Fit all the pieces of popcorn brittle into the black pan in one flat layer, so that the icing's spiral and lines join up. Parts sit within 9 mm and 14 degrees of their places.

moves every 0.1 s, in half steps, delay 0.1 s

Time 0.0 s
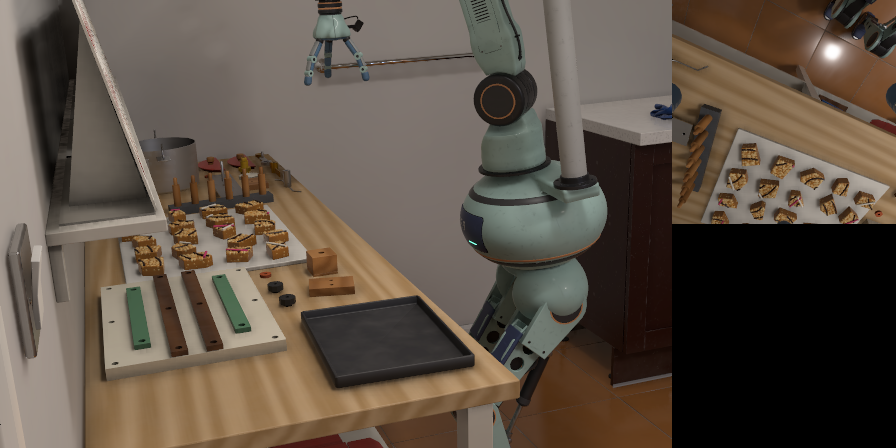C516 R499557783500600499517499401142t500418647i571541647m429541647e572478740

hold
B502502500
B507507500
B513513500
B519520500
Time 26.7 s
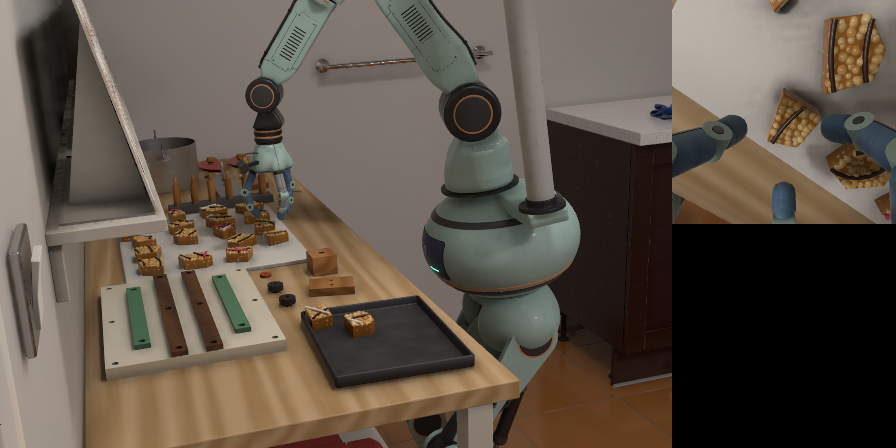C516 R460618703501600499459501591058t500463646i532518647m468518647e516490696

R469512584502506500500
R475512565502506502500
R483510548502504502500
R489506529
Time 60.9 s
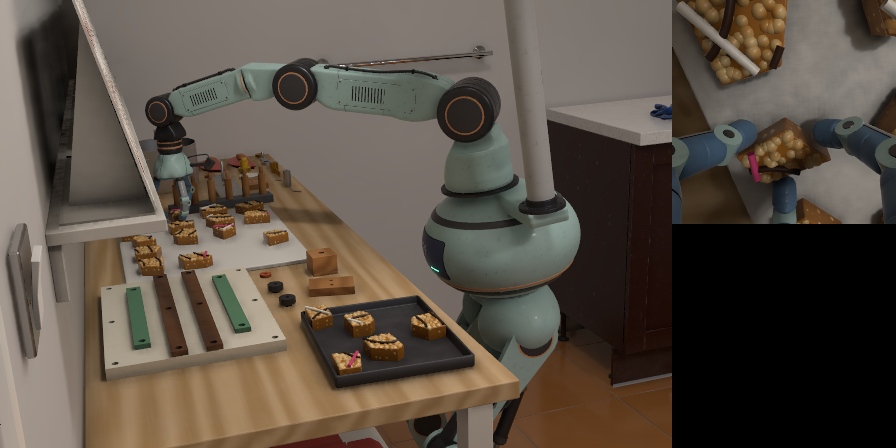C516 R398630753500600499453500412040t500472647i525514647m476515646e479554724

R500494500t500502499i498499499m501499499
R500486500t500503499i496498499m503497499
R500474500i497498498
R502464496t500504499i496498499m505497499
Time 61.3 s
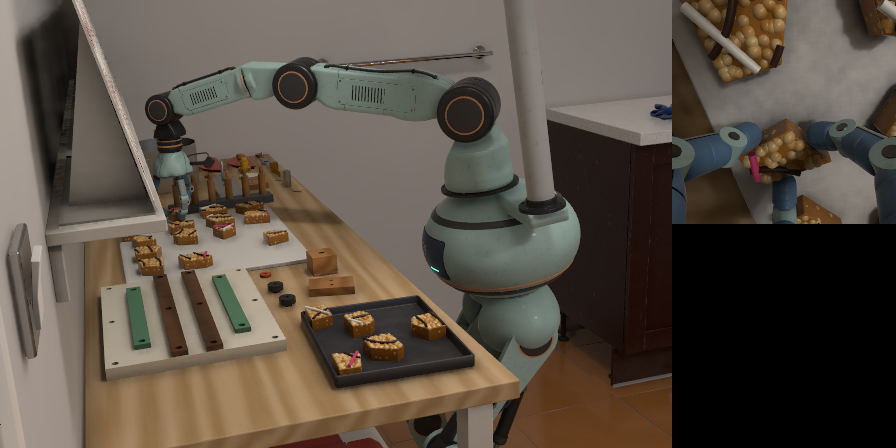C516 R398628753500600499453500412037t500474646i522513647m476514646e479552724

R513466476500496500500
R529474454500492500500i497499499
R545478432500488500500t500503499
R555484417500484500500
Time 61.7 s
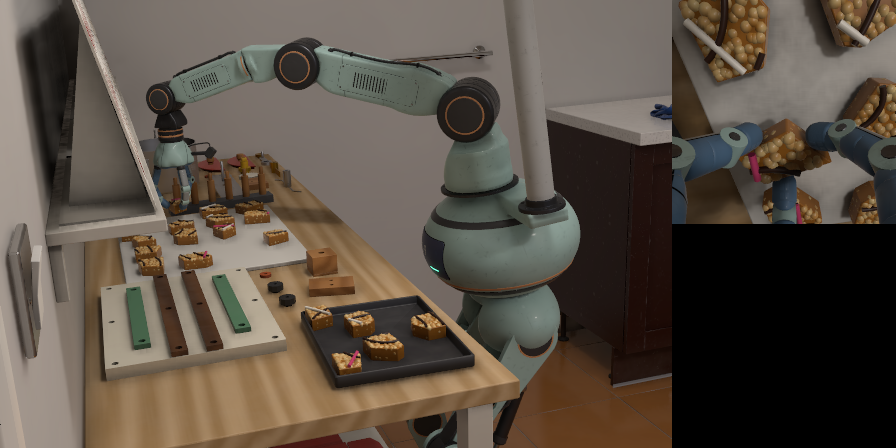C516 R403621746500600500456499410036t500475646i522513646m477514647e483533718

R563486402500482498500
R571488395500480498500
R570492393500480498500
R572494391500480498500
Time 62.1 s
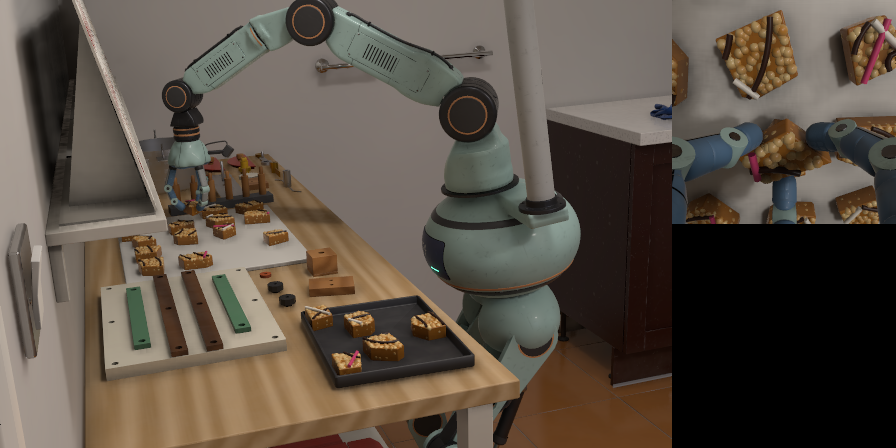C516 R417619724499600500470500405036t500475646i522513646m477514647e493512706

R572494391498480498500
R570494391498480498500
R570496391500480498500
R570496391500480498500
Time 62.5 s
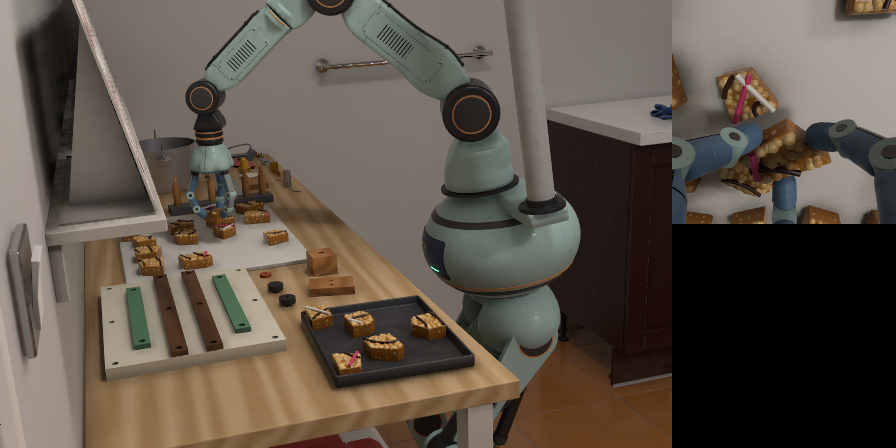C516 R433617700499600500484500401036t500475646i522513646m477514647e503500694

R572496391498480498500
R570498391498480498500
R570498391500480498500
R570498391500482498500
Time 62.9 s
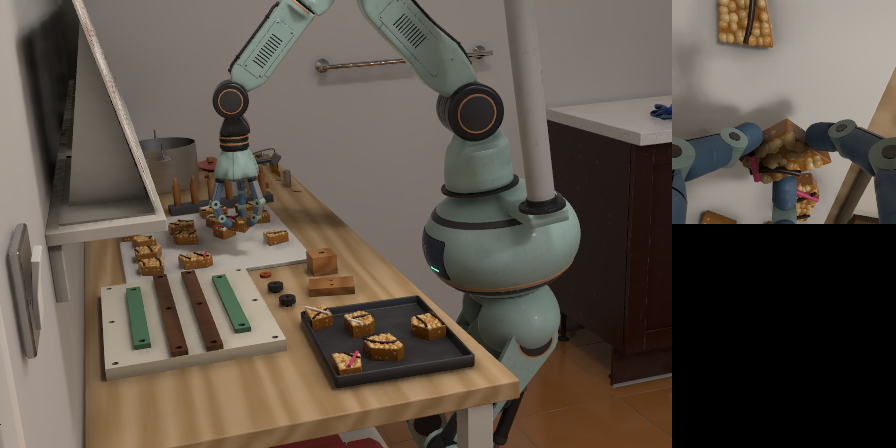C516 R449617676499600500500500400036t500475646i522513646m477514647e512494684

R570498391498480498500
R570500391498480498500
R570500389498480498500
R570500391498480498500
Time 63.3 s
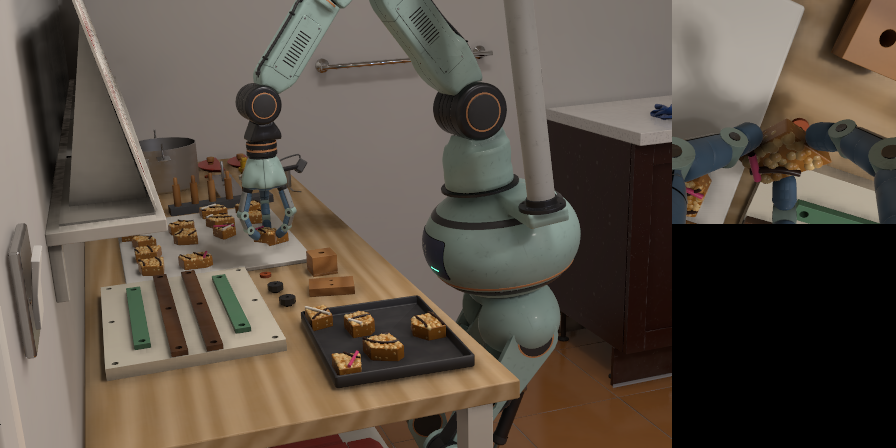C516 R465617652500600500515500401036t500475646i522513646m477514647e519490675

R570502391498480498500
R570502389498480500500
R572502387498480498500
R572502389500480498500
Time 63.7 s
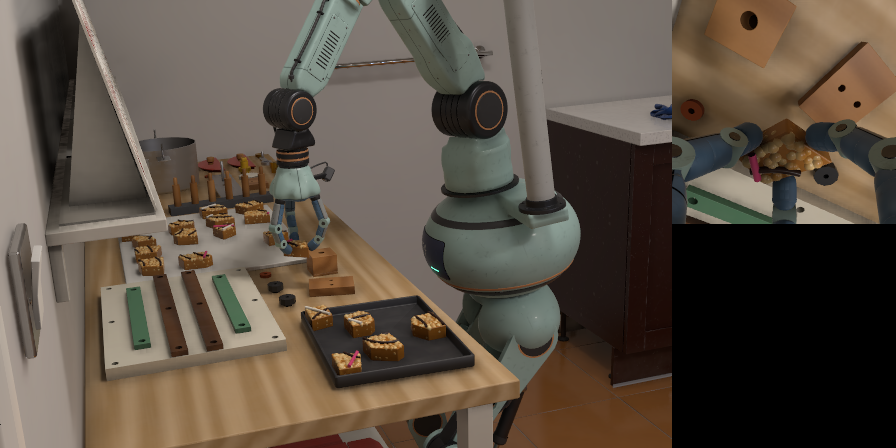C516 R481617628499600500530500405036t500475646i522513646m477514647e525490666

R572504389500480498500
R570504389498480498500
R570506389498480498500
R568506392498482500500
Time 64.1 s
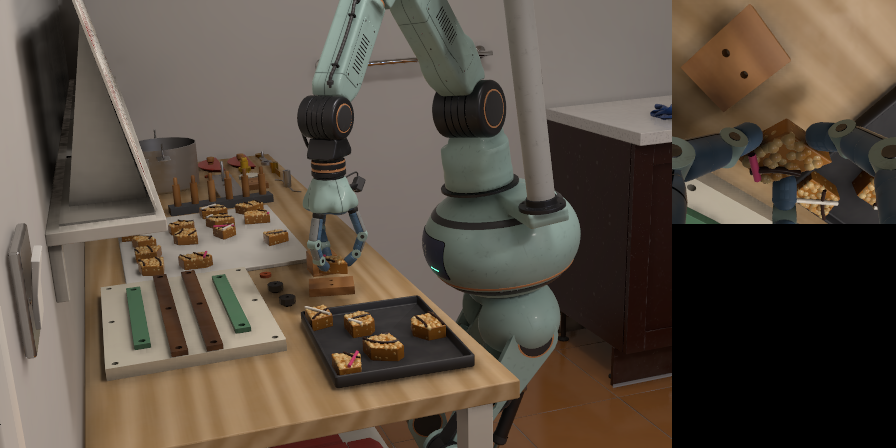C516 R497617604500600500545500410036t500475646i522513646m477514647e529494653

R563506400498484500500
R554508413498484498500
R544508430498486498500
R532508448498490498500
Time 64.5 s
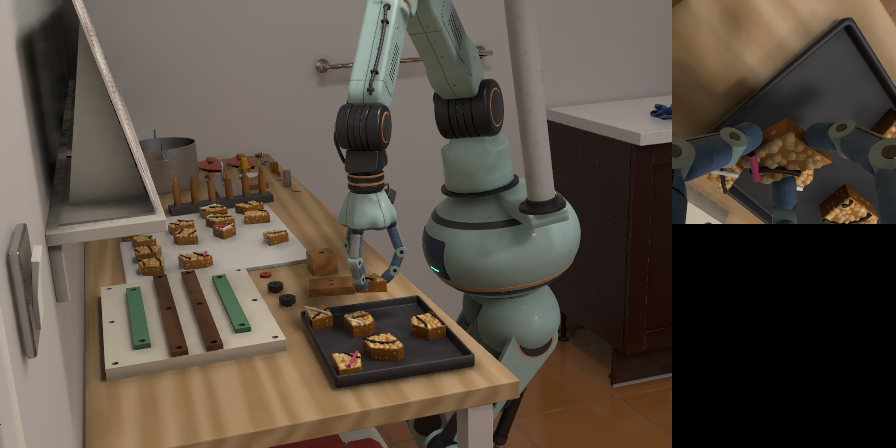C516 R510619583500600500556500417036t500475646i522513646m477514647e534499642

R522506463498494500500
R513504476500496500500
R507502489
hold
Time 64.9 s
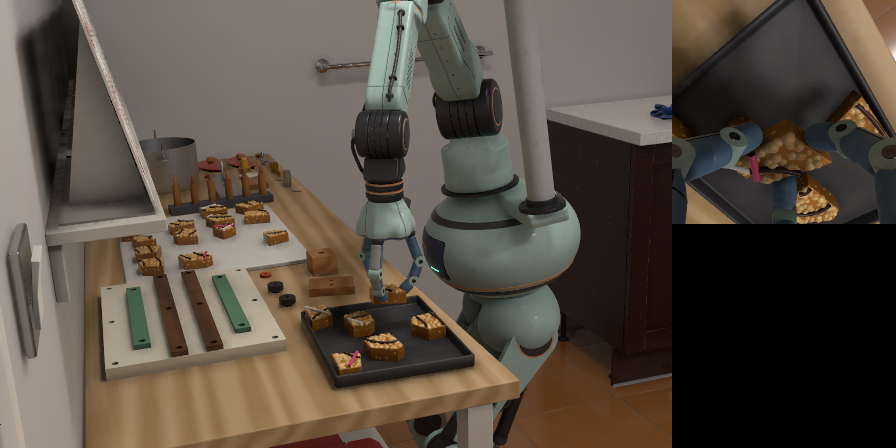C516 R515620576500600500559500420036t500475646i522513646m477514647e535501638

hold
hold
R500512504500498500500
R501526506
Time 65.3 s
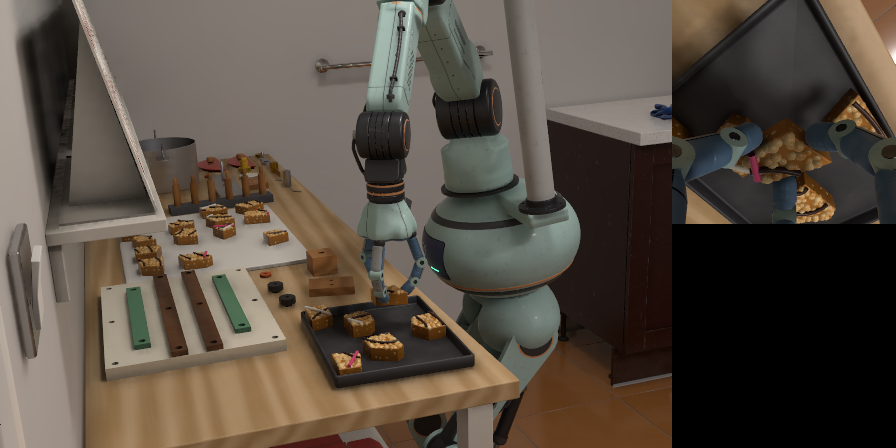C516 R515621576500600500560500420036t500475646i522513646m477514647e535501638

R498532504500498500500
R498532502
R500530502
R500528500
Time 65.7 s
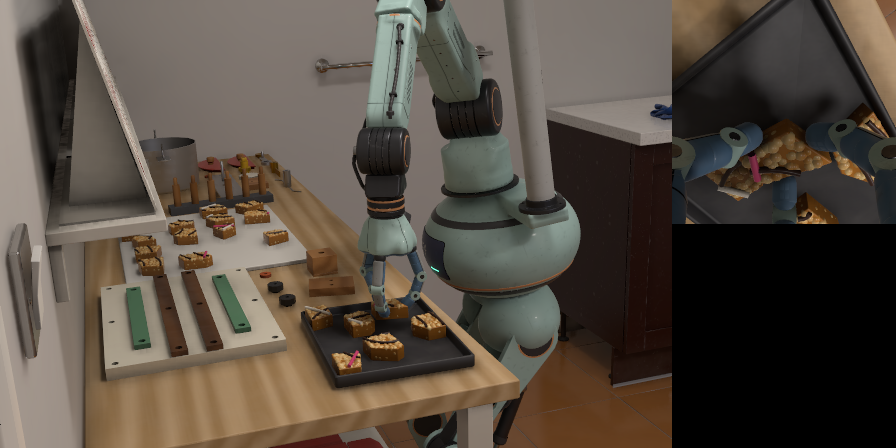C516 R515628577500600500561500420036t500475646i522513646m477514647e534504635

R498522500
R498514498
hold
R500502500
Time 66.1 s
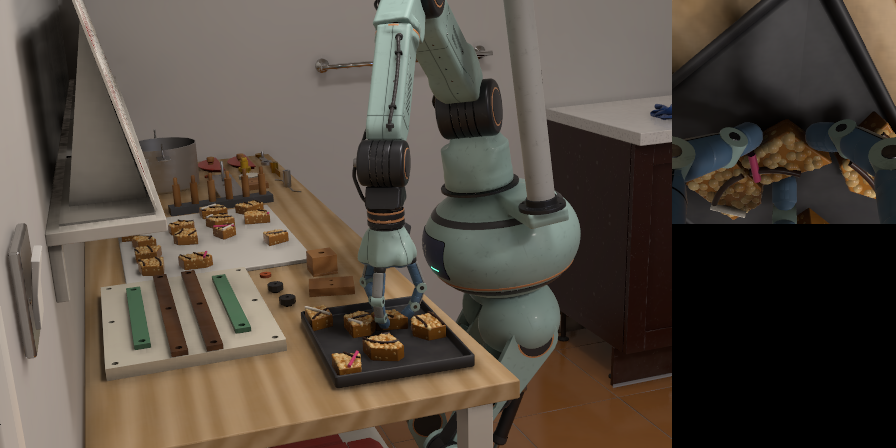C516 R515631577500600500561500420036t500475646i522513646m477514647e533506634

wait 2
Rt500502500i498499500m504498499
R500500500t500501500i499500500m501499500
Rt500499500i501501500m499500500
R500500500t500497500i503502500m497501500
Rt500495500i504502500m496502500
hold
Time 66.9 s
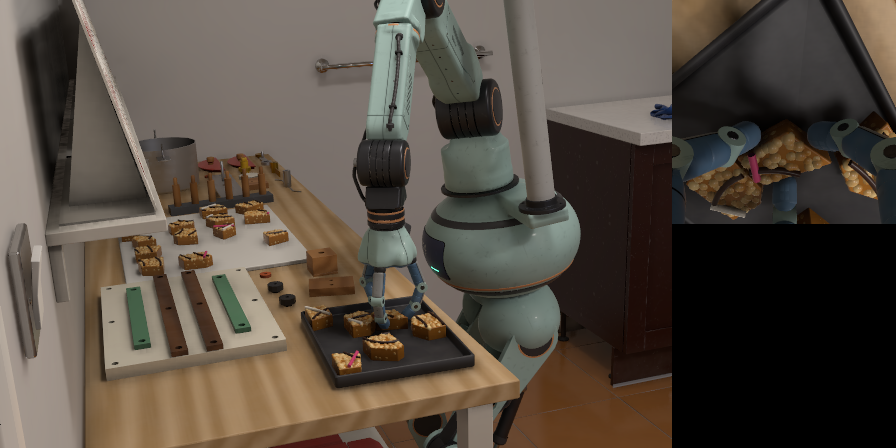C516 R515631577500600500561500420042t500472647i524514647m474515647e533506634

Rm498501500
Ri502501500
R500498500
R500492500
R500482502
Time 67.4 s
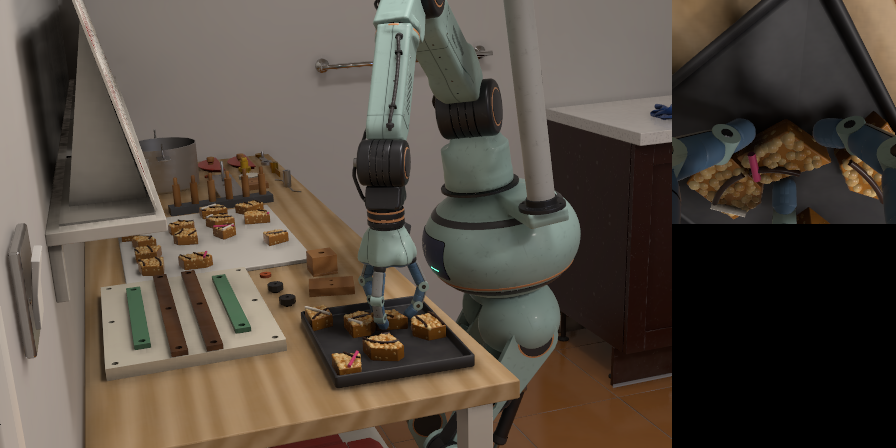C516 R515630577500600500561500420047t500469647i527516647m473516647e533506634

R497468506
R492460517
R483464544
R472472574
